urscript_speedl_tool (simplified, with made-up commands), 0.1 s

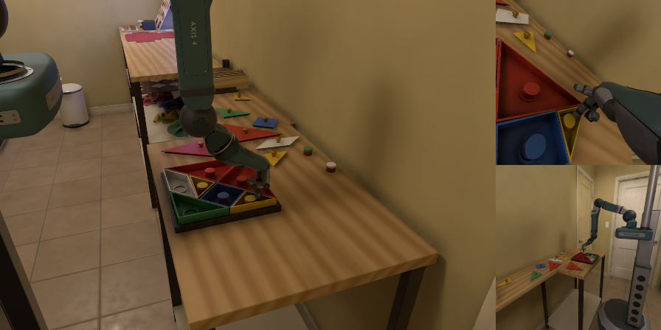R 5 483 737, 0 100 0, 97 0 23, 0, tips 51 87 90, 15 62 128, 6 44 74. Base. Camera 532, 0 48 88, 100 1 0

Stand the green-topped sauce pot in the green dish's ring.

speedl(in_tool([0.014, 0.003, -0.022, 0.00, 0.00, -0.06]), a=5)
rq_move(255)
set_thumb([0.000, 0.000, 0.000])
set_index([0.000, 0.000, 0.000])
set_middle([0.000, 0.000, 0.000])
set_base([0.000, 0.000, 0.00])
